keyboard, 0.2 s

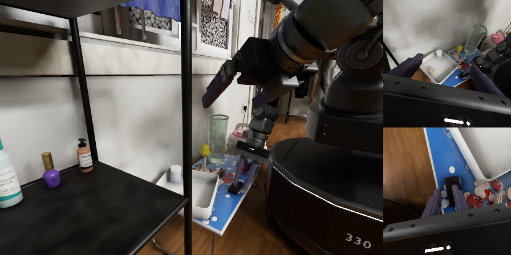R 174 375 583, -32 92 -24, -83 -15 54, 27. L 87 55 388, -31 56 77, 94 7 33, 110. Camera 553, 0 28 96, 100 0 0

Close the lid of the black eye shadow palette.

R> a2 r10 w1 k1 z34
